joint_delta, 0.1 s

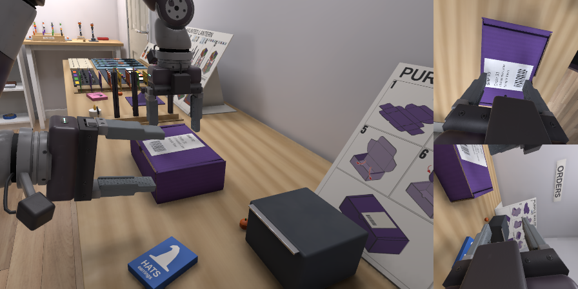R joints -21 60 42 107 21 -107 -80, 455 -124 129, 98 0 -18, 18 0 98, 69. L joints -14 59 16 62 3 42 -79, 555 54 101, 0 -4 -100, -100 1 0, 80. Torso joints 838. Base. Camera 365 -487 318, 43 81 -40, 89 -45 6

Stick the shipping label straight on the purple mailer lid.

R500499499500502503501501 L491532495478467509539500 B500500500
